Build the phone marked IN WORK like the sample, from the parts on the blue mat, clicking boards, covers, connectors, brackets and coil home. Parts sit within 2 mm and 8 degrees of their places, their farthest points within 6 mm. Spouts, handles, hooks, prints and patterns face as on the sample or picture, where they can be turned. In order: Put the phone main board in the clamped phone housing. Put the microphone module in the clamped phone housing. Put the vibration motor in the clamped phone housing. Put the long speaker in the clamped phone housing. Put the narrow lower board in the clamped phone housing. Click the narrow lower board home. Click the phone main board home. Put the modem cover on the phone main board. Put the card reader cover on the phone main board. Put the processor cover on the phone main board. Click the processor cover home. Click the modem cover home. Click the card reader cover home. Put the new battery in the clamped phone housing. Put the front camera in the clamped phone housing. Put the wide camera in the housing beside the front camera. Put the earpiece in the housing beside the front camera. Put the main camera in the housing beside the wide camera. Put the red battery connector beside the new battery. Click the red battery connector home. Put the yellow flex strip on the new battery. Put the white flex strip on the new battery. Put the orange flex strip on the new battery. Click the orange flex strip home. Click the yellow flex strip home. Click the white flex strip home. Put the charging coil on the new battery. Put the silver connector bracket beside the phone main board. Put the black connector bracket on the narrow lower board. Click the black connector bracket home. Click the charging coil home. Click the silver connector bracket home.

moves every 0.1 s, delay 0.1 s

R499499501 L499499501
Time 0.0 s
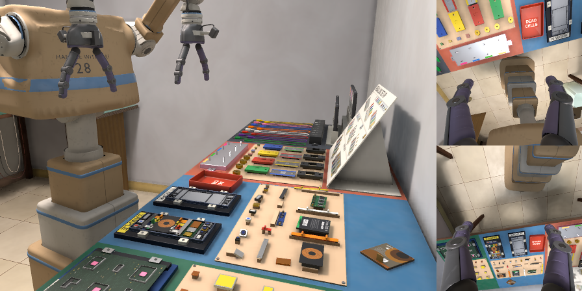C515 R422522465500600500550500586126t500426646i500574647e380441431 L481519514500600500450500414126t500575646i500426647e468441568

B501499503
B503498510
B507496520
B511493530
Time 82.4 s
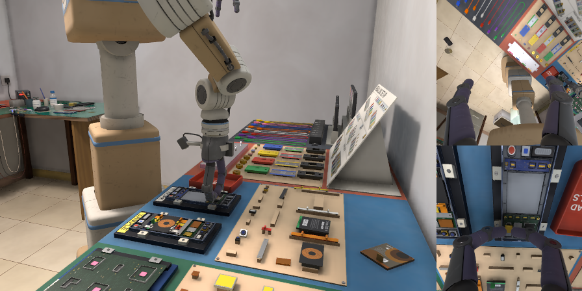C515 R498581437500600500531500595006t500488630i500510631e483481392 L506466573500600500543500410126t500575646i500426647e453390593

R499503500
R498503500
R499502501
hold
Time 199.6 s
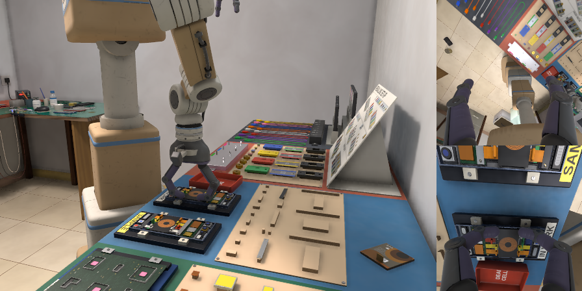C515 R484584439500600500404500529030t500476630i500522630e485480391 L506466573500600500543500410126t500575646i500426647e453390592

hold
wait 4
Ri500499500
Rt500498500i500502500
Rt500496500i500504500
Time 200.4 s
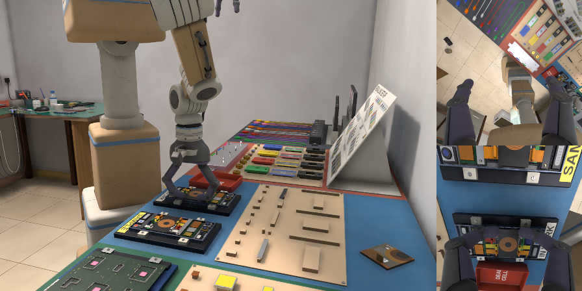C515 R484584439500600500404500529030t500476629i500523630e485480391 L506466573500600500543500410126t500575646i500426647e453390592

Rt500493500i500507500
Rt500493500i500507500
Rt500497501i500507501
hold
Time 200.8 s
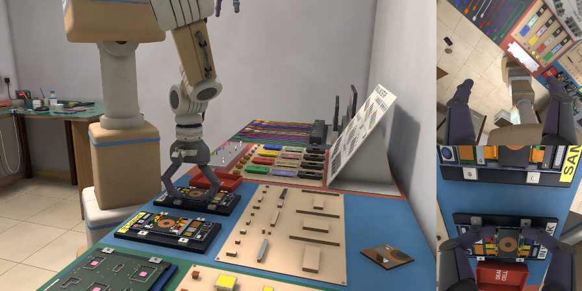C515 R484584439500600500404500529043t500469629i500529630e485480391 L506466573500600500543500410126t500575646i500426647e453390592

R499496500t500499502i500499500
R499489500t500502501i500493498
R502484495t500505499i500487496
R509484483t500499500i500501501
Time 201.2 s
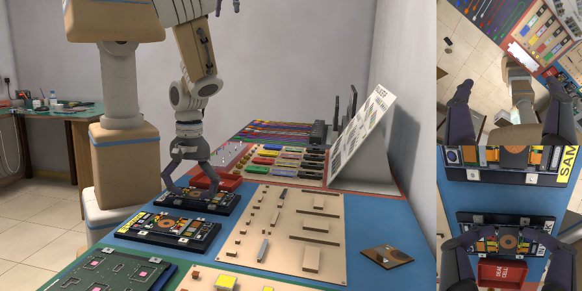C515 R485580439500600500404500529037t500471631i500524628e486477390 L506466573500600500543500410126t500575646i500426647e453390592

R516487471t500499499
R521493462
R524497456500501500500
R526498454
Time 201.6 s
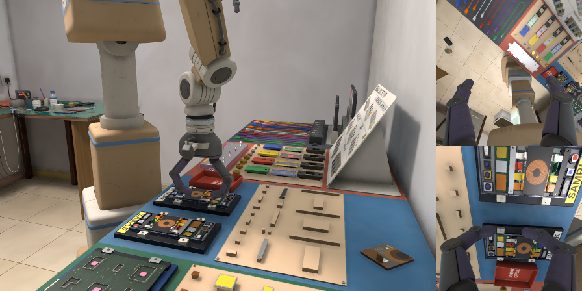C515 R494577423500600500405500530042t500470630i500529631e490465385 L506466573500600500543500410126t500575646i500426647e453390592

R526498455
R526498455
R526498455
R526498456
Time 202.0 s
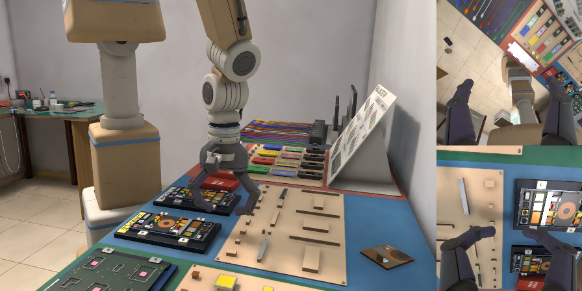C515 R506577404499600500405499530043t500470630i500529631e493456383 L506466573500600500543500410126t500575646i500426647e453390593

R525499456
R521499462
R517500470
R512501479
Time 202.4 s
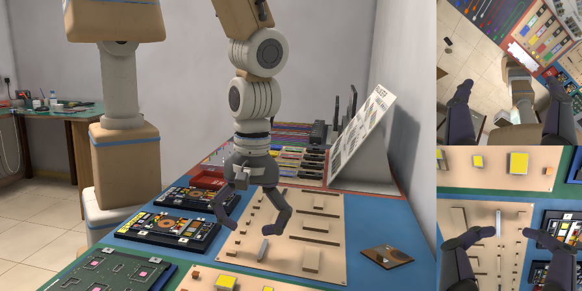C515 R516577388500600501405500530043t500470630i500529631e493455383 L506466573500600500543500410126t500575646i500426647e453390593

R506502487
hold
hold
hold
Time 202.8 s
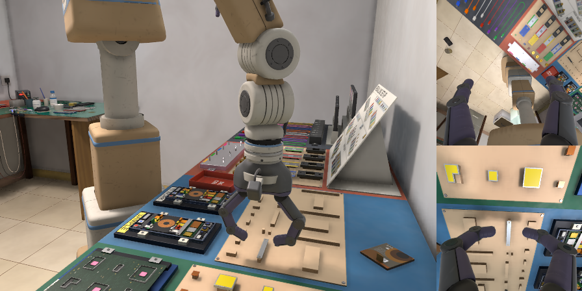C515 R518578384500600500405500530043t500470630i500529631e493457384 L506466573500600500543500410126t500575646i500426647e453390593

R499501500t500506500i500496500
R499503500500501500500t500514500i500488500
R498504501i500488500
R498504501t500509500i500489500
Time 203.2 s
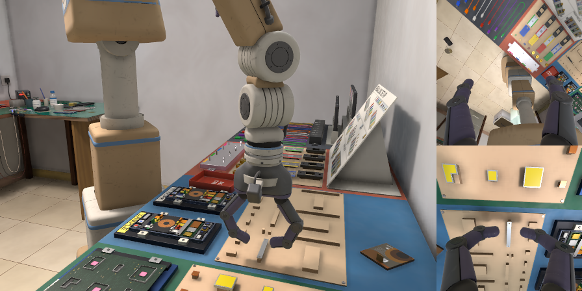C515 R518580384500600500405499531023t500481630i500521631e493459384 L506466573500600500543500410126t500575646i500426647e453390593

R498504500i500495500
R498504501t500494500i500497499
R499504501t500499498i500491496
R499504500t500499500i500497499
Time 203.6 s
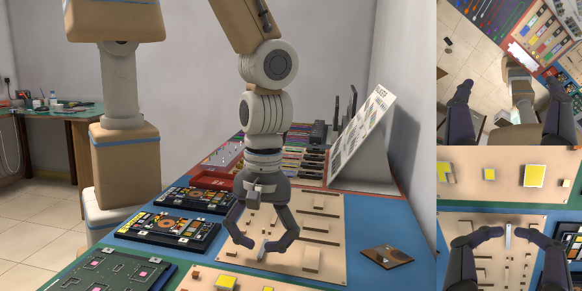C515 R518582384500600500405499531016t500481629i500514630e493462385 L506466573500600500543500410126t500575646i500426647e453390593

R499505501t500506498i500492497
R499504500t500503501i500503502
R498504500
R498503501
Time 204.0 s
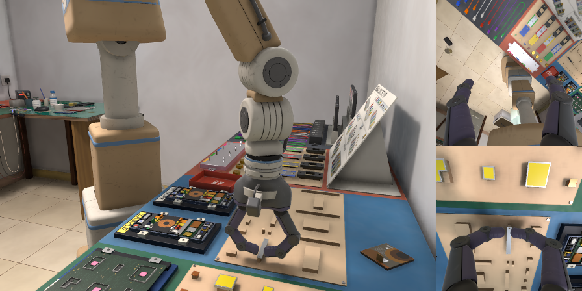C515 R518585384500600500405499531010t500485629i500512630e492465386 L506466573500600500543500410126t500575646i500426647e453390593

R499502501
R499499500
hold
hold
Rt500505500i500495500
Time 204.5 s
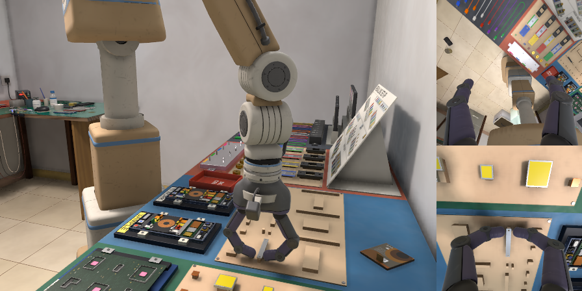C515 R518586384500600500405500531012t500485630i500514630e492465386 L506466573500600500543500410126t500575646i500426647e453390593

hold
Ri500495500
Rt500504500i500495500
Rt500501500i500498500
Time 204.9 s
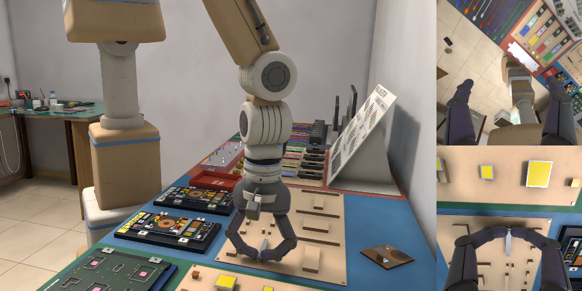C515 R518586384500600500405500531003t500490630i500509631e492465386 L506466573500600500543500410126t500575646i500426647e453390593

Rt500500499i500497498
Rt500501498i500495497
hold
Rt500504498
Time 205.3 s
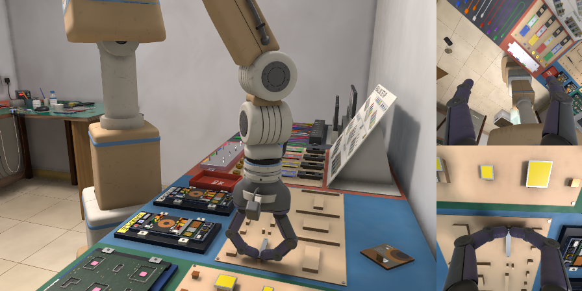C515 R518586384500600500405500531002t500489630i500508630e492465386 L506466573500600500543500410126t500575646i500426647e453390593

hold
hold
R499491501t500503498
R498484502
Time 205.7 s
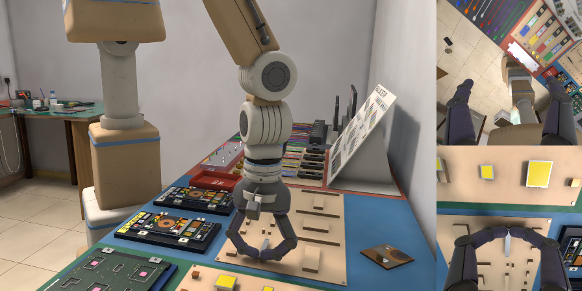C515 R518585384500600500405500531001t500490630i500508631e492464386 L506466573500600500543500410126t500575646i500426647e453390593

R494479510
R489479521
R483484533
R480492542
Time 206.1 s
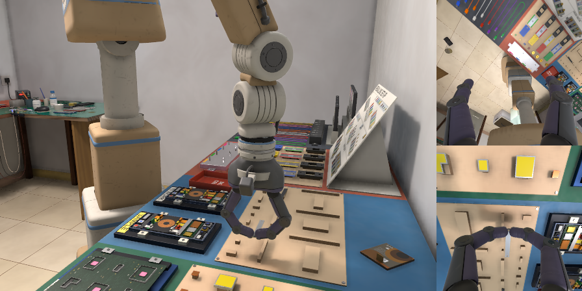C515 R514577393500600500405500531001t500490630i500508631e493456383 L506466573500600500543500410126t500575646i500426647e453390593

R478497546
R478498548
R478499548
R478499546500499500500
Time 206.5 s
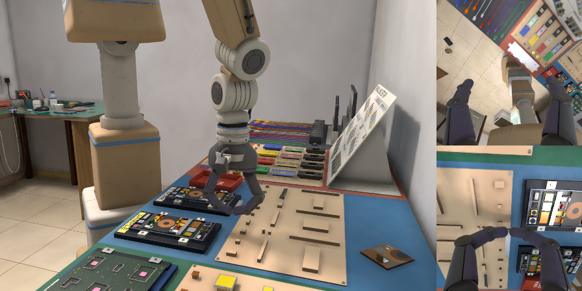C515 R505577412500600500405500531001t500490630i500508631e492459384 L506466573500600500543500410126t500575646i500426647e453390593

R478499546
R478499545
R480500542
R484502534
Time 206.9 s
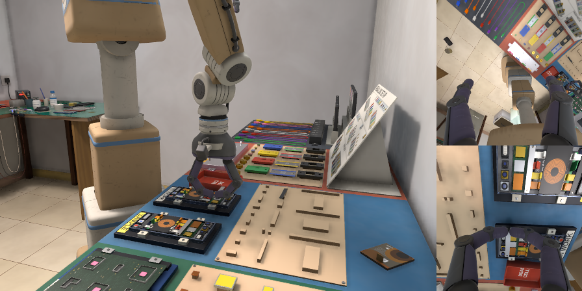C515 R496577431500600500405500530001t500490630i500508631e490470388 L506466573500600500543500410126t500575646i500426647e453390593

R490506521
R494509509
R497506503
hold
